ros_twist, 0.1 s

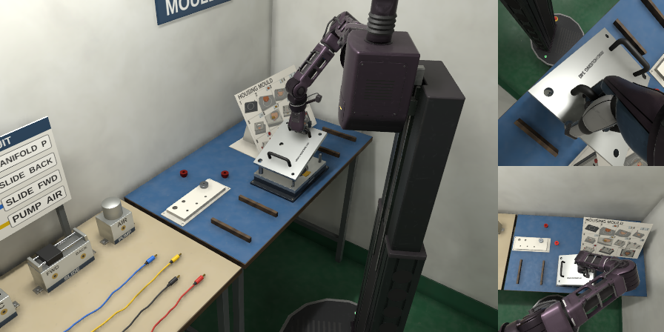R 195 -433 183, -38 -57 -73, 28 68 -67, 4, tips 17 18 104, 16 37 53, 4 33 52, -8 28 53, -17 28 68. Base. Camera 242 1108 1070, 10 -82 -57, -99 -11 0

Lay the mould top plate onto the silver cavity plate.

twist: {linear: {x: -0.002, y: -0.008, z: -0.018}, angular: {x: 0.06, y: -0.03, z: -0.01}}
gripper: {position: 0.000}
thumb: {thumb_x: 0.000, thumb_y: 0.000, thumb_z: 0.000}
index: {index_x: 0.014, index_y: -0.006, index_z: 0.028}
middle: {middle_x: 0.005, middle_y: 0.006, middle_z: 0.013}
ring: {ring_x: 0.000, ring_y: 0.001, ring_z: 0.019}
little: {little_x: 0.000, little_y: 0.000, little_z: 0.000}
cmd_vel: {linear: {x: 0.000, y: 0.000}, angular: {z: 0.00}}
